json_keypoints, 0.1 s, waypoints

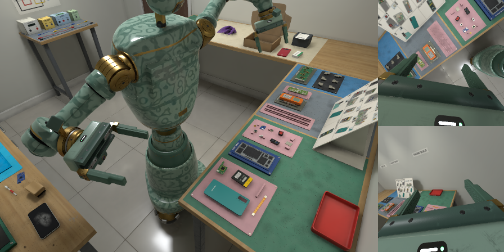R 448 -436 402, 87 48 -7, 48 -88 -6, 110. L 345 424 330, 44 -3 -90, -67 -68 -31, 110. Base. Camera 750 -564 752, -52 52 -67, 73 68 -4
{"right": {"points": [343.0, -493.3, 410.3, 416.7, -378.6, 405.7, 478.9, -492.4, 397.9]}, "left": {"points": [292.8, 427.4, 437.9, 301.5, 380.3, 310.1, 388.7, 468.2, 349.9]}, "base": [0.0, 0.0, 0.000]}

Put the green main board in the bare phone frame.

{"right": {"points": [341.5, -492.7, 410.6, 415.4, -378.0, 406.0, 477.5, -492.0, 398.4]}, "left": {"points": [292.8, 427.2, 438.1, 301.2, 380.3, 310.2, 388.5, 468.1, 349.8]}, "base": [36.4, 11.3, 0.045]}
